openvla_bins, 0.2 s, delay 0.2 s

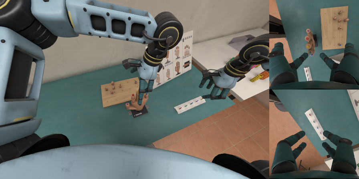R 350 10 433, 0 55 83, 14 -83 55, 45, tips 19 -31 131, 19 31 131, -19 31 131, -19 -31 131. L 20 -15 393, -25 58 78, -19 -82 55, 112, tips 19 84 122, 19 -84 122, -19 -25 131, -19 24 131. Base. Camera 568, 0 -55 -83

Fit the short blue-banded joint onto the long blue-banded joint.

128 128 128 128 128 128 104 128 128 128 128 128 128 128 128 128 128 128 128 123 108 171 128 142 159 255 128 128 128 128 128 128 128 128 128 128 128 128 128 128 128
